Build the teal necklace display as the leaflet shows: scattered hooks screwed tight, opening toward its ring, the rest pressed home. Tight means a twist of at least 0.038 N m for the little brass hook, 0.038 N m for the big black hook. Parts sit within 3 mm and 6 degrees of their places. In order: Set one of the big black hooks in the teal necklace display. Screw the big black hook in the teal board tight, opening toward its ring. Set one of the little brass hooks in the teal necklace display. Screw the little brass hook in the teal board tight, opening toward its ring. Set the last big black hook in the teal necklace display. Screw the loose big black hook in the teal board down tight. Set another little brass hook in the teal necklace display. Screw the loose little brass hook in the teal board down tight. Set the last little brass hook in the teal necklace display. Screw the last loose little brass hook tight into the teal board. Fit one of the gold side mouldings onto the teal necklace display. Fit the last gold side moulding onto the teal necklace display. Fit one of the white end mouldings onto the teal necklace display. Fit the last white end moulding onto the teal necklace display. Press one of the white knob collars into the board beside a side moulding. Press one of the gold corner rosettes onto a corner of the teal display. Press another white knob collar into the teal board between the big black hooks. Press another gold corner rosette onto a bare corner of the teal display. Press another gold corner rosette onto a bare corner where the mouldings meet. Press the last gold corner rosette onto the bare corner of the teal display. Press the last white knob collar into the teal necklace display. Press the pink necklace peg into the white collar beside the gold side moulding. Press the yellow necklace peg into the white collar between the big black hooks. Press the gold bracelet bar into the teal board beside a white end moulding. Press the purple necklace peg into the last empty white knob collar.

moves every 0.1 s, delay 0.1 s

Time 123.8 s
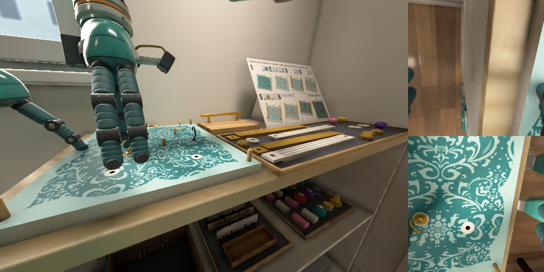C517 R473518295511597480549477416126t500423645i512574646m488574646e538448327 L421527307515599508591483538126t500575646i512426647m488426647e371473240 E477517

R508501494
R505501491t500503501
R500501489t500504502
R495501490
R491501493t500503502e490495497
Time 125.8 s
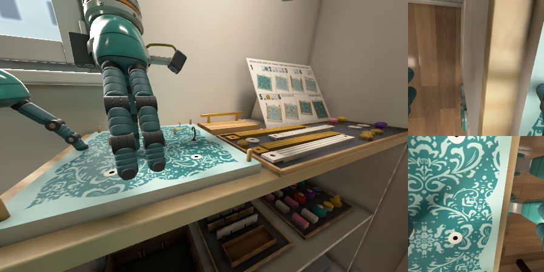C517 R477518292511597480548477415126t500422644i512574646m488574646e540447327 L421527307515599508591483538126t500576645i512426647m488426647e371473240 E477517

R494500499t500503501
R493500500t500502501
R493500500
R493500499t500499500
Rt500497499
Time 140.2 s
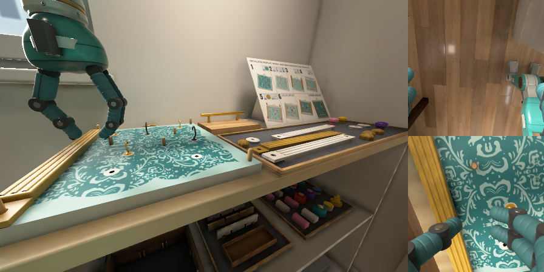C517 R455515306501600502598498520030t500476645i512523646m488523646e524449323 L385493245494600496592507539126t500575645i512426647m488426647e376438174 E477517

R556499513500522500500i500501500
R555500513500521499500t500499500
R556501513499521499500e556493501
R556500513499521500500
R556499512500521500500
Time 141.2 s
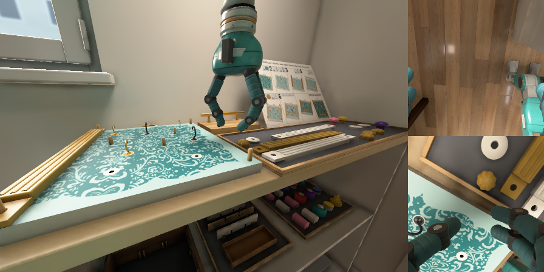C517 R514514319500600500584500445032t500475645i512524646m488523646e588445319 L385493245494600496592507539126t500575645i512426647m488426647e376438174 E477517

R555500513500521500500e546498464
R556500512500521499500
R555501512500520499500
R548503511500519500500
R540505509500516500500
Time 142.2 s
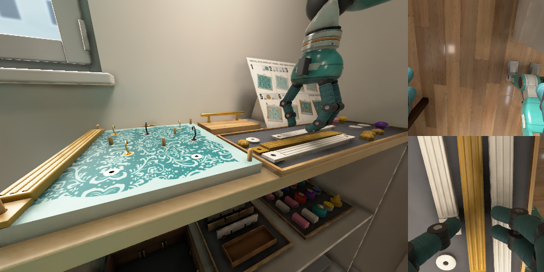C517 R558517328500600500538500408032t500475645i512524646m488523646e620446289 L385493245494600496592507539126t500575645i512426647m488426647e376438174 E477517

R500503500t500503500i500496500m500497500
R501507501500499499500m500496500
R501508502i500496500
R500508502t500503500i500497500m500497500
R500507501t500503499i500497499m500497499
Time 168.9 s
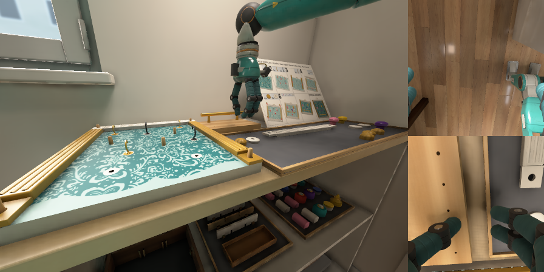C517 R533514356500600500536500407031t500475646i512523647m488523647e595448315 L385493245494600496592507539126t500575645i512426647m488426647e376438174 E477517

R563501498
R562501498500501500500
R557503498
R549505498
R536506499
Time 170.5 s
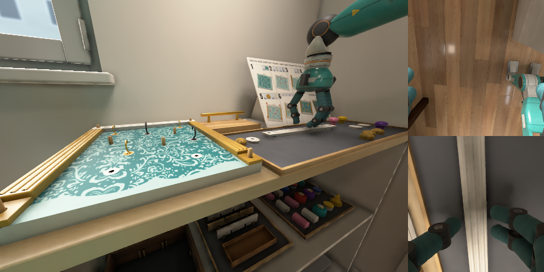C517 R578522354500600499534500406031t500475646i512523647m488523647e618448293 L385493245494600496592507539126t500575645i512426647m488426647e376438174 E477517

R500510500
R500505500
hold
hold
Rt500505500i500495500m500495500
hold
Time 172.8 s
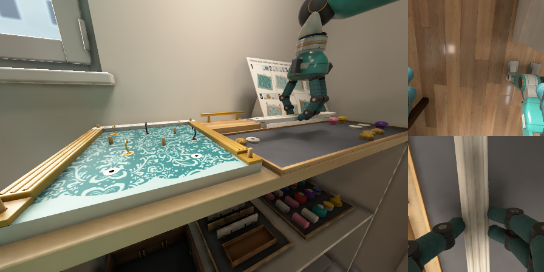C517 R562514343501600500535500406022t500480645i512519646m488519646e618447293 L385493245494600496592507539126t500575645i512426647m488426647e376438174 E477517

R457500469e488497515
R458500469e484496518
R457500469500499501500
R457501469
R457500469
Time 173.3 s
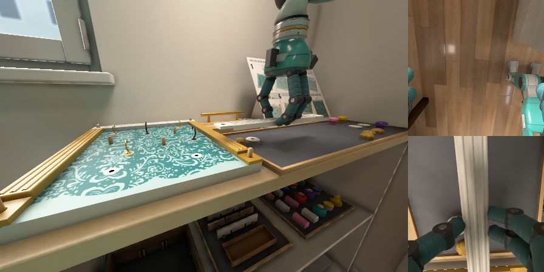C517 R539514326501600501536500407022t500480645i512519646m488519646e611446302 L385493245494600496592507539126t500575645i512426647m488426647e376438174 E477517

R457500469499499500500
R458500469t500519493
R458501469e456494526
R457501468
R457500469500499501500
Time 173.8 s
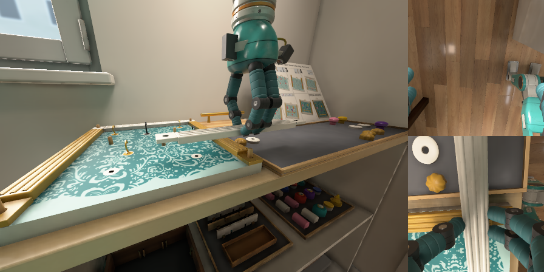C517 R515514309501600500537500407022t500480645i512519646m488519646e591445317 L385493245494600496592507539126t500575645i512426647m488426647e376438174 E477517

R457500469t500518493i500485495m500485495
R458501469
R460503470e443497508
R463505473e447497503
R472506480500499501500t500517493i500486495m500486495
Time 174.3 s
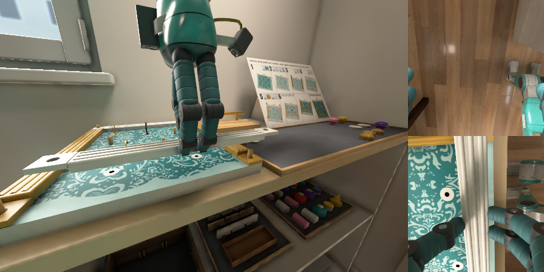C517 R492515292501600501538500407023t500480645i512519646m488519646e560443326 L385493245494600496592507539126t500575645i512426647m488426647e376438174 E477517

R483507487
R492504494
hold
hold
hold
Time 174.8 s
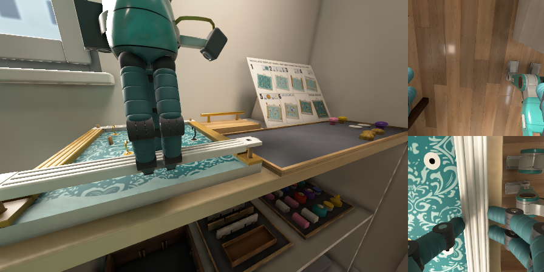C517 R486517287500600501538500408023t500480645i512519646m488519646e547444327 L385493245494600496592507539126t500575645i512426647m488426647e376438174 E477517

hold
hold
R502502499500500499500
R503504499500500498500
R502505499
R500505500
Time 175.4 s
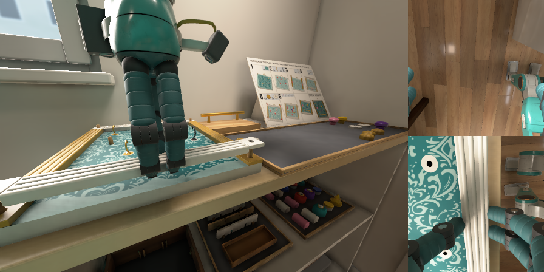C517 R486518287502600501538500408023t500480645i512519646m488519646e547444327 L385493245494600496592507539126t500575645i512426647m488426647e376438174 E477517

R500505499
R500505499
R501506499
R501506499
R500506499
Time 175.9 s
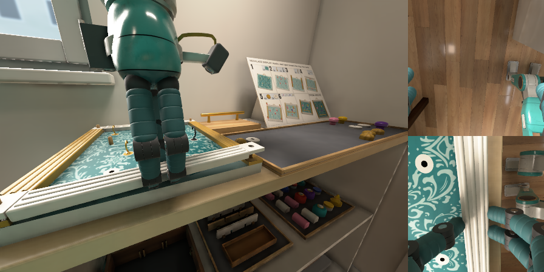C517 R486521287502600501538500408023t500480645i512519646m488519646e546446327 L385493245494600496592507539126t500575645i512426647m488426647e376438174 E477517

R500506499
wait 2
Rt500517494i500487496m500487496
R500499500t500508497i500494498m500494498
R500498499t500499500i500501500m500501500
R500496499t500498500i500502500m500502500
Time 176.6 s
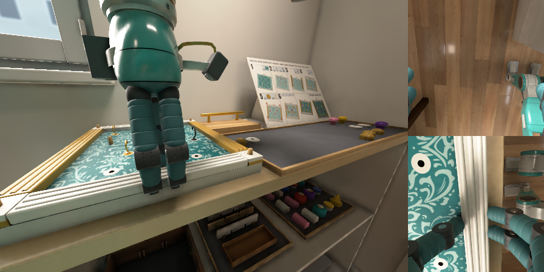C517 R486523287502600500539500408023t500479645i512519646m488519646e545447328 L385493245494600496592507539126t500575645i512426647m488426647e376438174 E477517

R500491500t500498500i500503500m500503500
R501487500
R500487500t500499500i500502500m500502500
R500487500t500499500i500502500
R500492500t500499500m500501500
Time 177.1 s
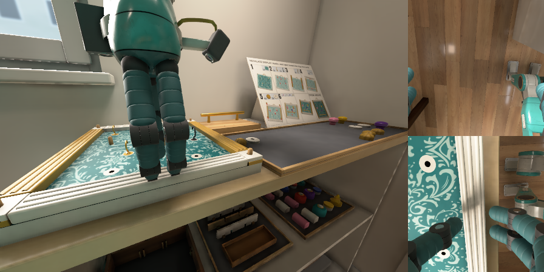C517 R486517286502600501539500408029t500476645i512522646m488522646e546444327 L385493245494600496592507539126t500575645i512426647m488426647e376438174 E477517

Rm500501500
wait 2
Rt500497501i500503501m500503501
Rt500485504i500515504m500515504
Rt500468504i500529503m500532504
Rt500460501i500542500m500543500
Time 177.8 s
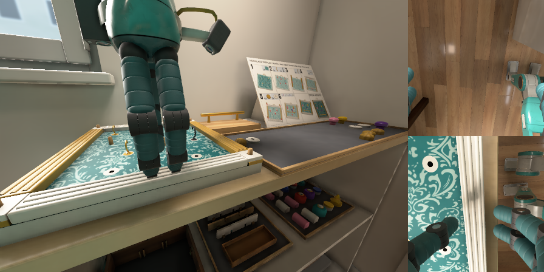C517 R487516286502600501538500408046t500468648i512531649m488531649e547443327 L385493245494600496592507539126t500575645i512426647m488426647e376438174 E477517

Rt500465497i500538496
Ri500525496m500524495
Rt500487496m500511497
hold
Rt500497499
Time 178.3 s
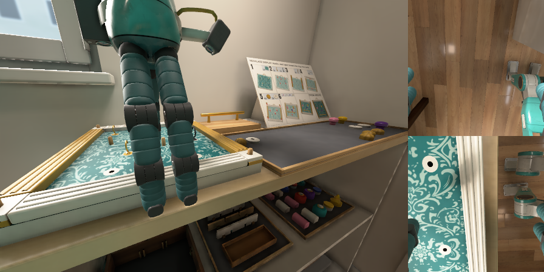C517 R487516286502600501539500408126t500427646i512573647m488573647e547443327 L385493245494600496592507539126t500575645i512426647m488426647e376438174 E477517

hold
R503498504t500512500i500492500m500492500
R508495509t500513500i500488500m500488500
R516493517t500511500i500489500m500489500e527494499
R526493527t500508499i500490499m500489499
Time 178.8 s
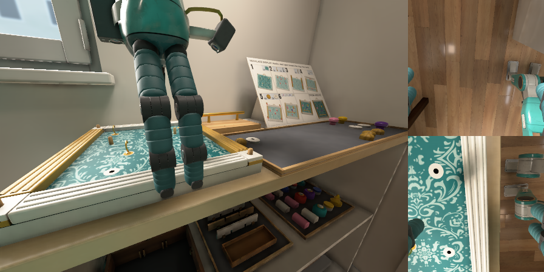C517 R488515288502600501539500408116t500434646i512566647m488567647e550443327 L385493245494600496592507539126t500575645i512426647m488426647e376438174 E477517

R533495535t500506500i500489500m500489500
R537498538t500506500i500489500m500489500
R537500540t500506500i500488500m500488500
R537500539t500507500i500489497m500488497
R537501539500500500500t500507500i500488493m500488493
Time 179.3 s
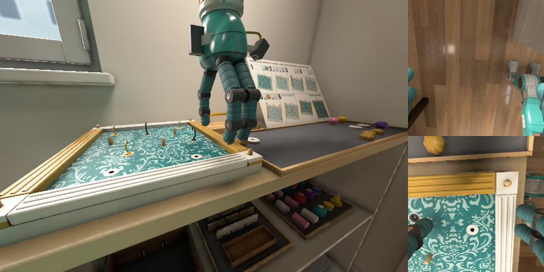C517 R508513309501600500539500408087t500445646i512549647m488548647e577444323 L385493245494600496592507539126t500575645i512426647m488426647e376438174 E477517

R537503540t500508500i500487487m500487487e541503481
R535508537t500508498i500488487m500488487e533501482
R533514535t500509494i500490490m500490490
R527517528t500509491i500497495m500497495
R519516519501500500500t500510487i500497498m500498498
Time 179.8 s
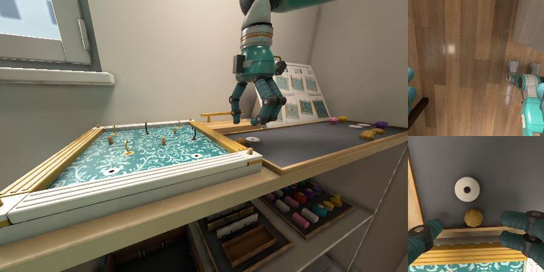C517 R525516327501600500539499408058t500456644i512531632m488530632e598446313 L385493245494600496592507539126t500575645i512426647m488426647e376438174 E477517

R510510511t500511489m500499500
R503504504t500508496m500499500
R500501500500500500500t500499505i500497500m500496500
Rt500496503i500499500m500499500
Rt500500496
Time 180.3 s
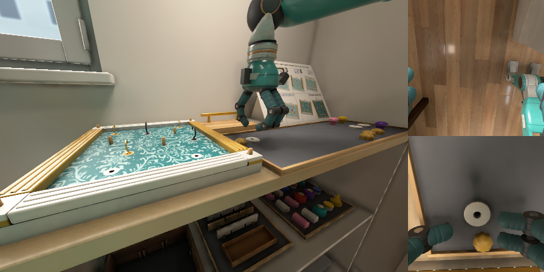C517 R531521332501600500539500408043t500467635i512527630m488527631e601448312 L385493245494600496592507539126t500575645i512426647m488426647e376438174 E477517

Rt500504494m500501500
R500503500
R500508499t500499500
R500514499500499501500t500502500
R500516499
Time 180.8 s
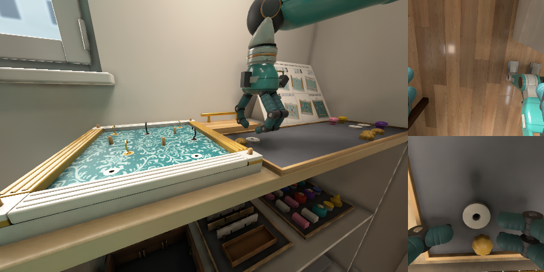C517 R531523332501600500539500408041t500469630i512527630m488527631e601449312 L385493245494600496592507539126t500575645i512426647m488426647e376438174 E477517

R501515499
R500512500
R500508500
hold
hold
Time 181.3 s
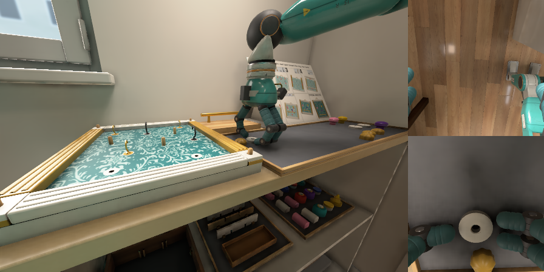C517 R531530332500600500539500408039t500471630i512527630m488528631e600451313 L385493245494600496592507539126t500575645i512426647m488426647e376438174 E477517

R500500500t500504500i500496500m500496500
Rt500508500i500493500m500493500
Rt500502499i500498500m500498500
Rt500501499i500498500m500497500
Rt500501500i500495500m500495500
Ri500495500m500495500
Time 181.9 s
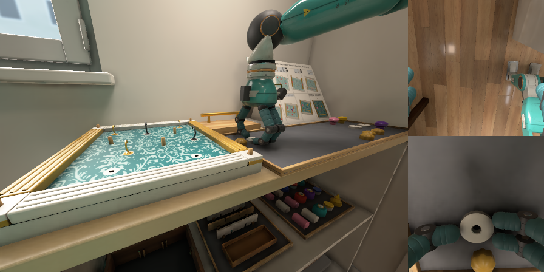C517 R531530332500600500539500408031t500475629i512523630m488523631e601451313 L385493245494600496592507539126t500575645i512426647m488426647e376438174 E477517

Rt500504500i500495500m500495500
Rt500500499i500499500m500499500
Rt500502499i500499499m500499499
Rt500502498i500498498m500498498
Ri500498499
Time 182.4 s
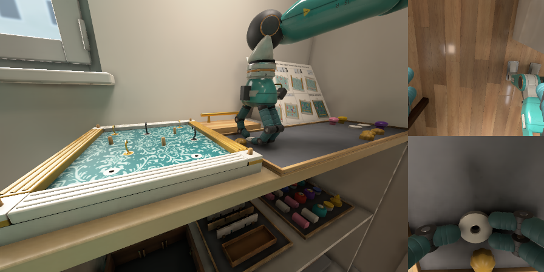C517 R531530332500600500539500408026t500477629i512520631m488519631e601451313 L385493245494600496592507539126t500575645i512426647m488426647e376438174 E477517

Rt500504499i500496499m500496499
hold
Rt500505499
Rt500506498i500495498m500495498
R500499500
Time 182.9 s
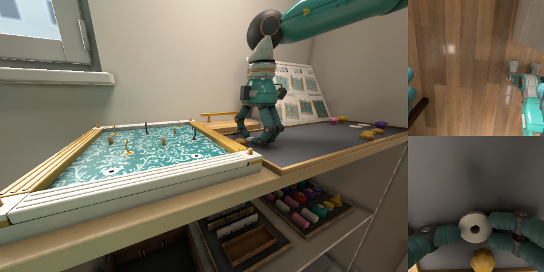C517 R531530332500600500539500408026t500477629i512520631m488519631e601451313 L385493245494600496592507539126t500575645i512426647m488426647e376438174 E477517

R500493500
R497484500
R484475498
R470469495
R458472493e465491519
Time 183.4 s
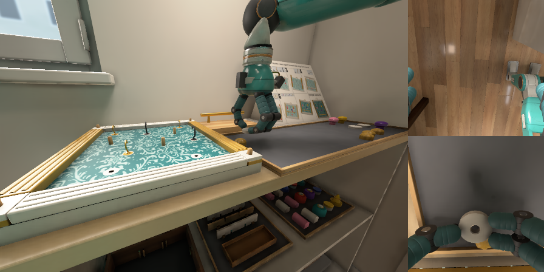C517 R528523332499600500539501408026t500477630i512520631m488519631e599450313 L385493245494600496592507539126t500575645i512426647m488426647e376438174 E477517

R451479493e458491521
R448488492499501500500e451495521
R446495492e448499519
R445498492500500500500e447498515
R445500491
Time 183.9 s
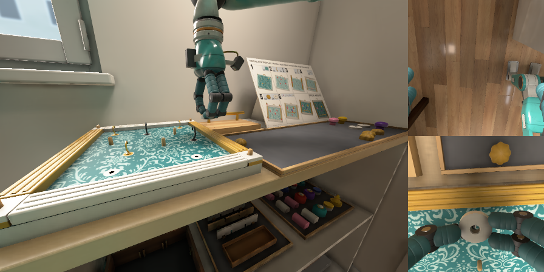C517 R498514328500600499539499408026t500477630i512520631m488519631e576447324 L385493245494600496592507539126t500575645i512426647m488426647e376438174 E477517

R446500491
R446500491
R445501491
R446503492
R448508492
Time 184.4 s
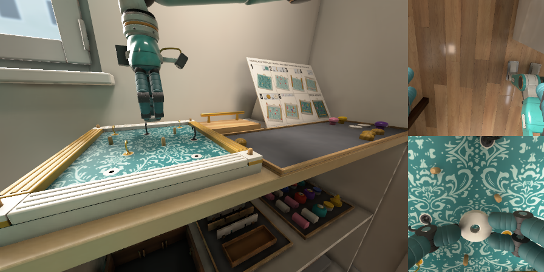C517 R468514323501600499539499408026t500477630i512519631m488519631e545448328 L385493245494600496592507539126t500575645i512426647m488426647e376438174 E477517

R454512493
R466513495
R479511497
R490506498
R497502500
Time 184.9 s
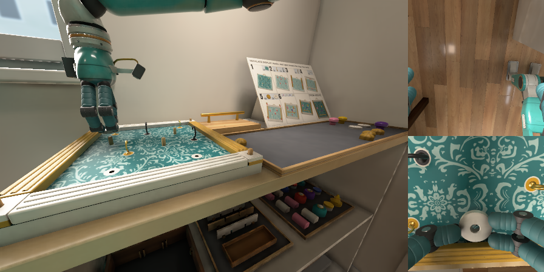C517 R449520320501600499539499408026t500477630i512519631m488519631e524453324 L385493245494600496592507539126t500575645i512426647m488426647e376438174 E477517

hold
hold
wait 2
R500503498
R500506498499501500500
R500508498
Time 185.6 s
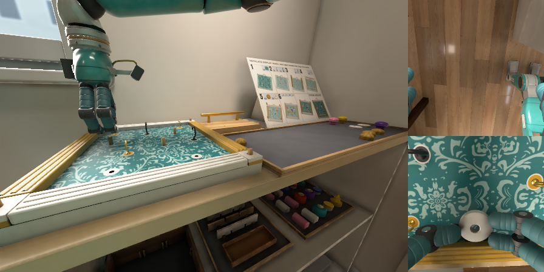C517 R449520320500600500539500408026t500477630i512519631m488519631e523453324 L385493245494600496592507539126t500575645i512426647m488426647e376438174 E477517

R500508500
R500509500
R500510500e499502500
R500511500
R501509500
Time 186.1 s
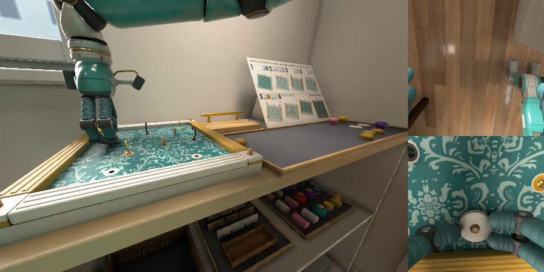C517 R449525320500600499538499408026t500477630i512520631m488519631e523456324 L385493245494600496592507539126t500575645i512426647m488426647e376438174 E477517

R500506500
hold
hold
R501504500
Rt500504499i500495498m500496498
R501503500t500501500i500498500m500499500
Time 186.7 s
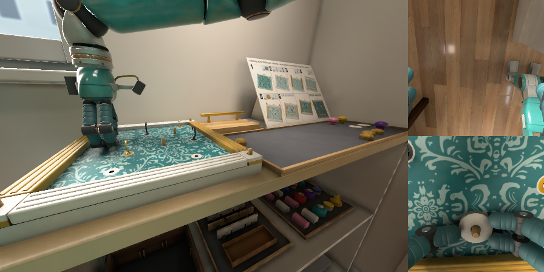C517 R449527320500600499538499408026t500477629i512520631m488519631e523456324 L385493245494600496592507539126t500575645i512426647m488426647e376438174 E477517

Rt500499500i500501500m500501500
R501501500t500498500i500503500m500502500
R500498500t500497500m500503500
R501492500
R503485500500501500500t500499500i500502500m500503500
R514479502500505501500t500500501
R528476504499511502500t500501501
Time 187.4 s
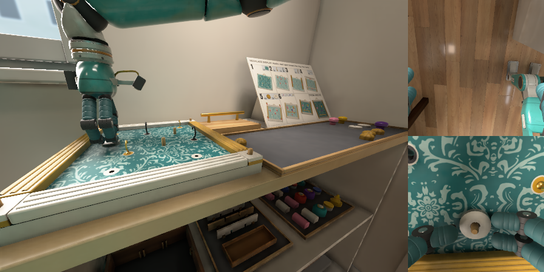C517 R450524320500600499538499407031t500474629i512523631m488522631e524454324 L385493245494600496592507539126t500575645i512426647m488426647e376438174 E477517

R543481506499515502500
R553489507499518503500
R558495507499519503500
R559499507499519503500e563491499
R560500507500519503500e564492493
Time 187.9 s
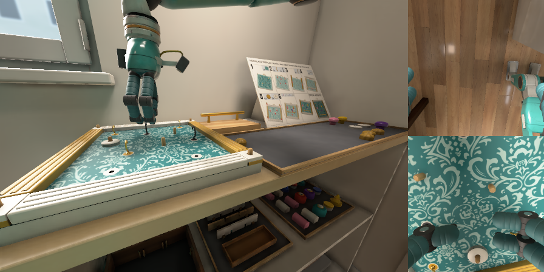C517 R473515322494600499510500401032t500475630i512523631m488524631e551448328 L385493245494600496592507539126t500575645i512426647m488426647e376438174 E477517

R559500507500518503500
R559500507500518502500
R559500507500518502500
R559500507500518503500
R559500507501519503500
